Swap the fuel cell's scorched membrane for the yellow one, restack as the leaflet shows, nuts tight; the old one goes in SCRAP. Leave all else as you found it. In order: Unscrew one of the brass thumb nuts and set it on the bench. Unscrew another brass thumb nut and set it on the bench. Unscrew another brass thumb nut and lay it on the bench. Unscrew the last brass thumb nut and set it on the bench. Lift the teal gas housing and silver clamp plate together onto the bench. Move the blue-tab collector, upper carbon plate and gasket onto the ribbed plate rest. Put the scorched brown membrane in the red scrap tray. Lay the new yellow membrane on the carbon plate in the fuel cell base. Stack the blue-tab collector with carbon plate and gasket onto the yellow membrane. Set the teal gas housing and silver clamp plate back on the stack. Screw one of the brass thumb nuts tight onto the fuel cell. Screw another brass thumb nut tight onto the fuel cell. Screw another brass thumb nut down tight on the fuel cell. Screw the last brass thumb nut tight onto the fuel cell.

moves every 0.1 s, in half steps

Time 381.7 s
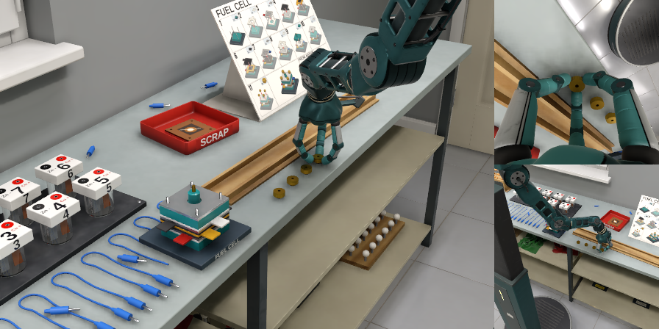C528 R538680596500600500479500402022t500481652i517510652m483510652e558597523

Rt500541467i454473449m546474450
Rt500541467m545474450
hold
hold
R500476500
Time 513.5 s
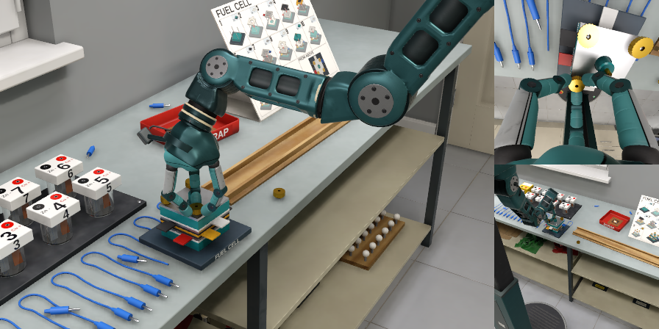C528 R476659509503600501588497548019t500482652i515509652m485509652e549598492

R499502502502608501500
R499502502502592501500
R497500501502572501500
R497500501502542501500
hold
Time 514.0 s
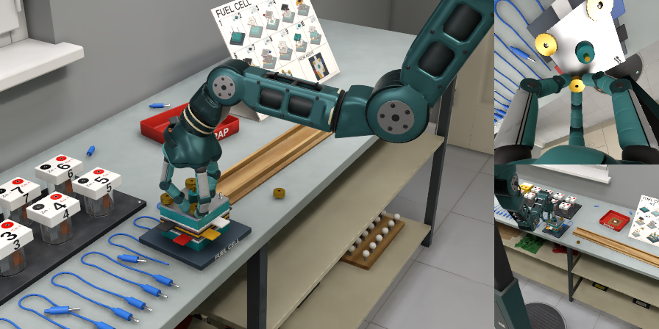C528 R476659509503600499599497486019t500483652i515509652m485509652e554602486

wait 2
Rt500507497i491495496m510494496
Rt500499500i499500500m501500500
Ri501500500m499500500
Rt500498500i501501500m499501500
R500490500500494500500t500498500i501501499m499501499
R500480500500484500500t500497500i502501499m498501499
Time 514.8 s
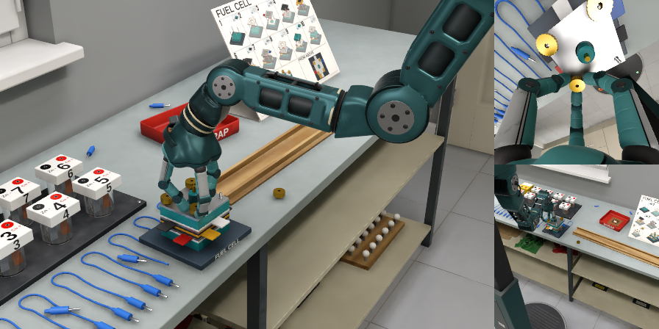C528 R476658509502600499599498487024t500480652i518510652m483510653e554602486

R500480500500464500500t500492500i507504499m492504499
R500486500501442498500i507504500m493504500
R502492501501416498500t500494500i505503501
R500498500498398499500
R499500502497392501500m499501501
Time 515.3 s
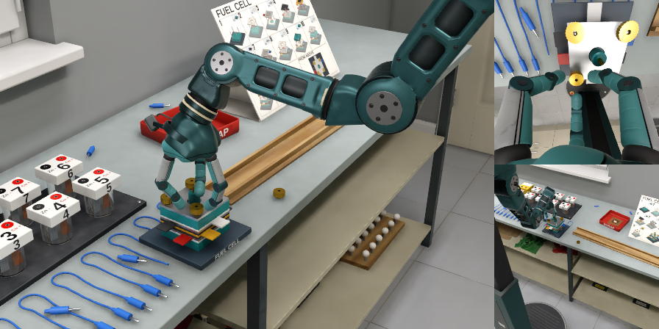C528 R476655509503600502588497548040t500472652i524514652m476514652e550599490

R499500502499390502500
R499500502500390500500
R499498502500390500500
R500498500500390500500
R500500500502390501500
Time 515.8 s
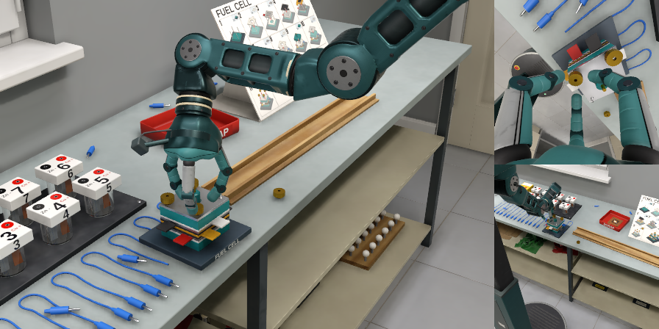C528 R476655509500600503503497600041t500471652i525514652m475515653e536588498

R498500499502392501500
R498498499500390500500
R500498500500390500500
R501500498502390501500
R501500498503392499500
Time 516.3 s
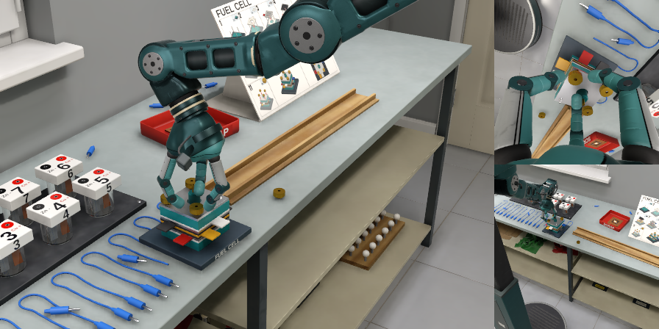C528 R476655510495600502415495553041t500471652i525514652m475514653e522575497

R501500498501392498500
R498498499501390498500
R500500500503390499500
R500500500503390499500
R501500498501390498500
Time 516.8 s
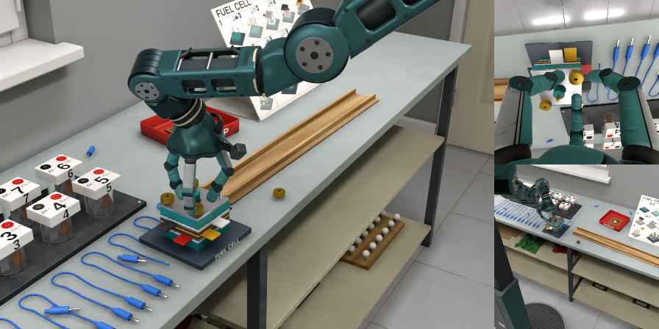C528 R476655509496600499412496454041t500471652i525514652m475514653e525581488

R501500498501392498500
R500502500501392498500
R502502501501390498500
R503500499500390500500
R503500499500390500500
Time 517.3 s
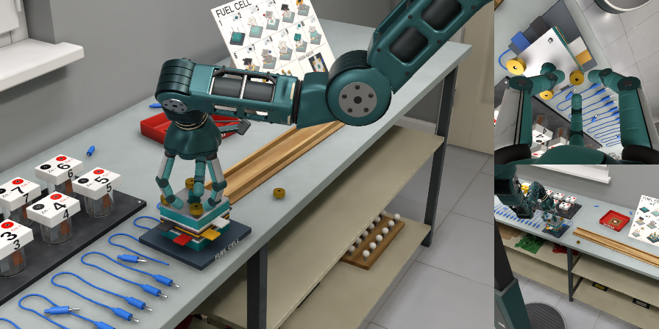C528 R476655509500600497496497400041t500471652i525514652m475514653e540594482

R502500501500392500500
R500500500500392500500
R500500500502394501500
R502500501501408503500
R501500503499430502500
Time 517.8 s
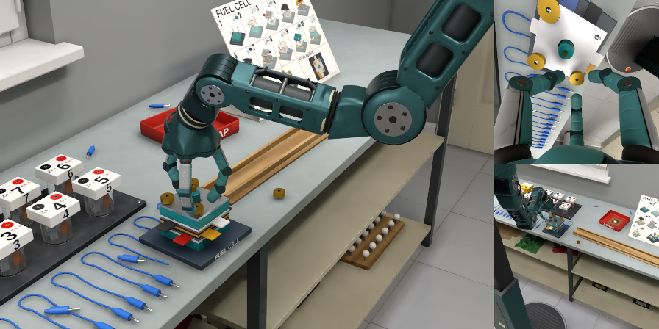C528 R476655509502600499580497441041t500471652i525514652m475514653e553601483

R499500502500462500500
R500502500500488500500
R500502500500498500500
R502500501
hold
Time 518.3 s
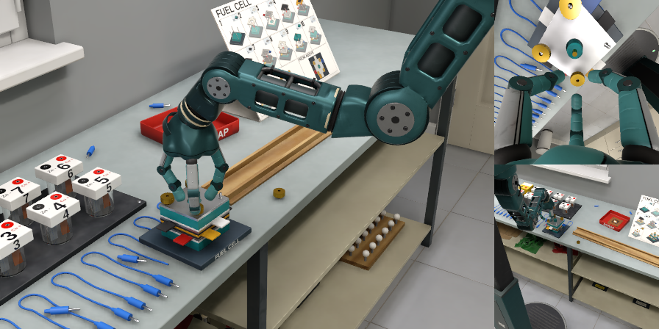C528 R476655509502600499590498456041t500471652i525514652m475514653e553602484

R503502499t500502501i498499500m503498500
R500516500t500507501i493496500m508495500
R500530500t500512500i490494500m511494500
R500520500t500506498i494496498m507496497
R500506500500506500500t500521490i475486485m525485484
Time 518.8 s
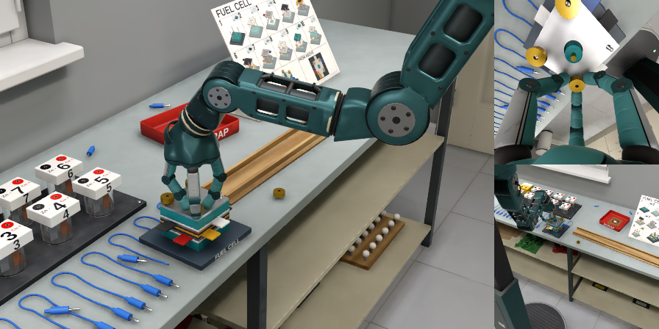C528 R476659509502600499590497456023t500481652i517510652m483510653e554602484

R500500500500528500500t500533478i461477465m540477464
R499500502500556500500t500541468i454473448m547473447
R500498500500582500500t500536473i458475457m543475456
R500498500500600500500t500531479i462478466m539478465
R500498500500610500500
